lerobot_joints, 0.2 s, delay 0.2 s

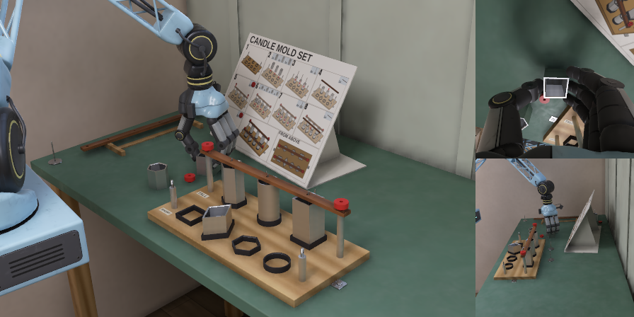R joints -63 51 -51 109 53 47 41, 634 263 50, 2 -2 -100, 53 -85 2, 39, tips 0 -31 175, 30 29 177, 0 32 178, -30 29 177. Torso joints 519. Base. Camera -111 -983 719, 50 75 -43, 82 -57 -5
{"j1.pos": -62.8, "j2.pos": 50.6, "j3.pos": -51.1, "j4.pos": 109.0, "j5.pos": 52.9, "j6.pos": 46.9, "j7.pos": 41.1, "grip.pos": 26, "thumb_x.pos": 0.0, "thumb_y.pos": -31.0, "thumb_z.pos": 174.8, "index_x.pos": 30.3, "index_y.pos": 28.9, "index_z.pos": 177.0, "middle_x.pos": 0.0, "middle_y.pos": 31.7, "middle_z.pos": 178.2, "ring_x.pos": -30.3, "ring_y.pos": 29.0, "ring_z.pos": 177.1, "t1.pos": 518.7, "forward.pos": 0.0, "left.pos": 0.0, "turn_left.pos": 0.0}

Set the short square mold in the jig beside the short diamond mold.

{"j1.pos": -62.9, "j2.pos": 50.4, "j3.pos": -51.2, "j4.pos": 109.1, "j5.pos": 52.6, "j6.pos": 47.0, "j7.pos": 41.2, "grip.pos": 16, "thumb_x.pos": 0.0, "thumb_y.pos": -26.4, "thumb_z.pos": 174.0, "index_x.pos": 30.3, "index_y.pos": 28.1, "index_z.pos": 177.1, "middle_x.pos": 0.0, "middle_y.pos": 24.8, "middle_z.pos": 176.9, "ring_x.pos": -30.3, "ring_y.pos": 28.0, "ring_z.pos": 177.2, "t1.pos": 518.8, "forward.pos": 0.0, "left.pos": 0.0, "turn_left.pos": 0.0}
